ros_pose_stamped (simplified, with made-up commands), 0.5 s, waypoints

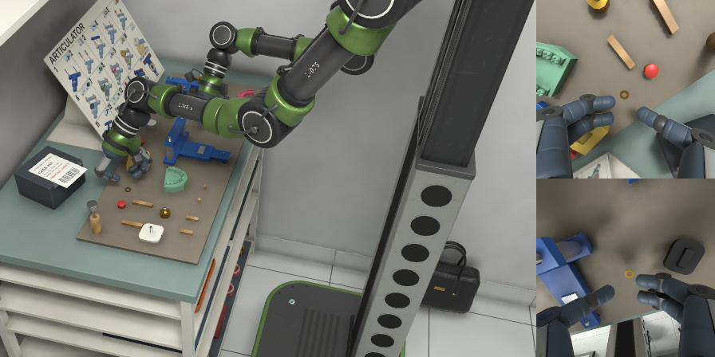R 462 -195 912, 1 0 -100, -25 -97 0, 26, tips 0 -22 130, 12 21 131, -12 21 130. L 597 87 910, 0 0 -100, 70 71 0, 26, tips 0 22 129, 12 -21 131, -12 -21 130. Base. Camera 102 1089 1947, 10 -72 -68, -97 -21 8
right_pose: {position: {x: 0.4618, y: -0.1954, z: 0.9119}, orientation: {x: -0.992, y: 0.126, z: -0.003, w: 0.002}}
right_gripper: {position: 0.0256}
right_thumb: {thumb_x: 0.0000, thumb_y: -0.0220, thumb_z: 0.1296}
right_index: {index_x: 0.0115, index_y: 0.0205, index_z: 0.1309}
right_middle: {middle_x: -0.0115, middle_y: 0.0210, middle_z: 0.1305}
left_pose: {position: {x: 0.5970, y: 0.0872, z: 0.9105}, orientation: {x: -0.378, y: -0.926, z: 0.000, w: 0.001}}
left_gripper: {position: 0.0261}
left_thumb: {thumb_x: 0.0000, thumb_y: 0.0223, thumb_z: 0.1295}
left_index: {index_x: 0.0115, index_y: -0.0208, index_z: 0.1309}
left_middle: {middle_x: -0.0115, middle_y: -0.0210, middle_z: 0.1303}
base: {forward: 0.0000, left: 0.0000, turn_left: 0.000}

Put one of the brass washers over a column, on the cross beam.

right_pose: {position: {x: 0.4608, y: -0.2026, z: 0.9113}, orientation: {x: -1.000, y: -0.006, z: 0.001, w: 0.001}}
right_gripper: {position: 0.0254}
right_thumb: {thumb_x: 0.0000, thumb_y: -0.0216, thumb_z: 0.1295}
right_index: {index_x: 0.0115, index_y: 0.0209, index_z: 0.1312}
right_middle: {middle_x: -0.0115, middle_y: 0.0212, middle_z: 0.1310}
left_pose: {position: {x: 0.5946, y: 0.0856, z: 0.8680}, orientation: {x: -0.378, y: -0.926, z: 0.000, w: 0.002}}
left_gripper: {position: 0.0260}
left_thumb: {thumb_x: 0.0000, thumb_y: 0.0221, thumb_z: 0.1302}
left_index: {index_x: 0.0115, index_y: -0.0212, index_z: 0.1314}
left_middle: {middle_x: -0.0115, middle_y: -0.0208, middle_z: 0.1304}
